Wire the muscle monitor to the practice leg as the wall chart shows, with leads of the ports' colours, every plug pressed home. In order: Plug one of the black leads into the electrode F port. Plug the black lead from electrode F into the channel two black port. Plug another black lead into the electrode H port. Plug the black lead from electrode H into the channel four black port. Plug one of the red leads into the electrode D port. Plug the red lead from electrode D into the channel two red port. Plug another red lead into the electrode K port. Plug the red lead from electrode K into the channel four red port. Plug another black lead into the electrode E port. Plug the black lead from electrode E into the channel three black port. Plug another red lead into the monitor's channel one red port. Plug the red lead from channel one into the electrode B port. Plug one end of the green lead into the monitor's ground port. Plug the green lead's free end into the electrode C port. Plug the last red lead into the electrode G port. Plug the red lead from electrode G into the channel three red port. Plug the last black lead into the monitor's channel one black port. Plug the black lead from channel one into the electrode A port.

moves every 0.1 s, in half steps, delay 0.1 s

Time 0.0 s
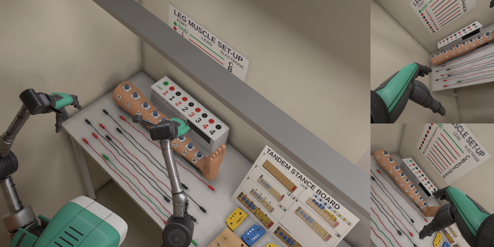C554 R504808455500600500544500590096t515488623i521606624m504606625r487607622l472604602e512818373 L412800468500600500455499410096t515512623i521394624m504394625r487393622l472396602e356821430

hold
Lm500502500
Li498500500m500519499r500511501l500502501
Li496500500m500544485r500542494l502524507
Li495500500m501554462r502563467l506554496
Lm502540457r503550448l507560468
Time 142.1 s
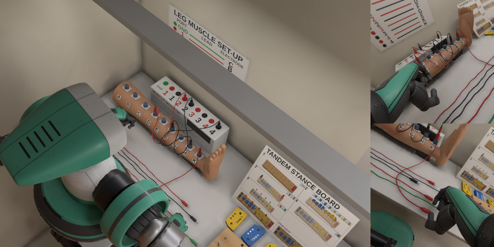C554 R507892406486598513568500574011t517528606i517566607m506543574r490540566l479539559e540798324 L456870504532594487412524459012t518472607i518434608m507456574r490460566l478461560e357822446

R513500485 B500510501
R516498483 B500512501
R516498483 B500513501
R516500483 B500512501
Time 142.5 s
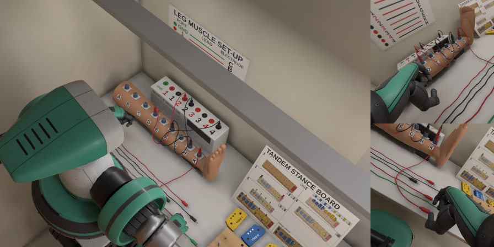C554 R508892406486598513567500574011t517528606i517566607m506543574r490540566l479539559e537795325 L453870507532594487412524458012t518472607i518434608m507456574r490460566l478461560e355822449

R513500487 B500509501
R509500491 B500505500
hold
hold
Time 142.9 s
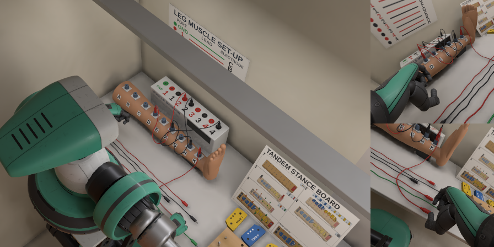C554 R507892406486598513567500574011t517528606i517566607m506543574r490540566l479539559e534792326 L450870510532594487412524458012t518472607i518434608m507456574r490460566l478461560e352822451

hold
hold
hold
R500504502496500496500
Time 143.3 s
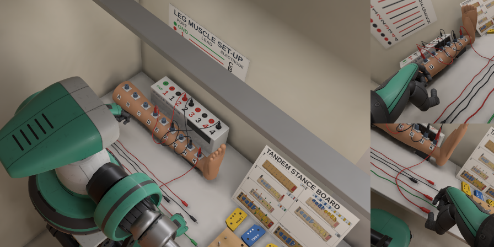C554 R508892406486598513567500574011t517528606i517566607m506543574r490540566l479539559e534792326 L450870509532594487412524458012t518472607i518434608m507456574r490460566l478461560e352822451

R500510500491502489500
R500518500484502482500
R500524500482502480500
R498526500485502485500
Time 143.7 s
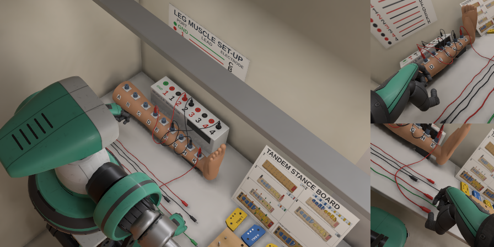C554 R508894406492599507568500573011t517528606i517566607m506543574r490540566l479539559e534795328 L450870509532594487412524458012t518472607i518434608m507456574r490460566l478461560e352822452

R498526500491502491500t500502500i500498500
R500520500496500496500t500504500i500495500
R502514500
R500506500t500503500i501495500
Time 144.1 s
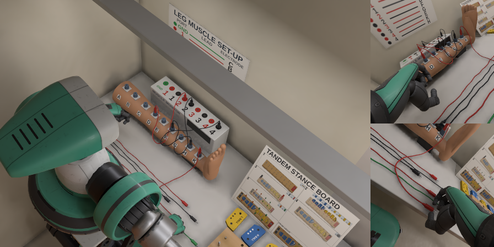C554 R508899406500600500569500573009t517530606i518564608m506543574r490540566l479539559e533802332 L450870509532594487412524458012t518472607i518434608m507456574r490460566l478461560e352822452

Ri501495500
Rt500502500i501495500
Rt500502500i500495500
Ri499500500
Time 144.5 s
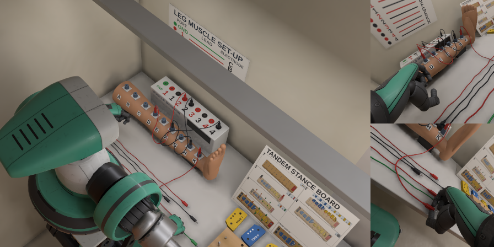C554 R508900406500600500569500573003t517533606i519558608m506543574r490540566l479539559e533802332 L450870509532594487412524458012t518472607i518434608m507456574r490460566l478461560e352822451

Rt500500499i500498498
R500496500t501502498i501497497m500500497r500500497l500500498
R500492500i501496498 L502498498
R502480502502500502500t500503499m500500497r500500497l501500497 L511494493498502498500
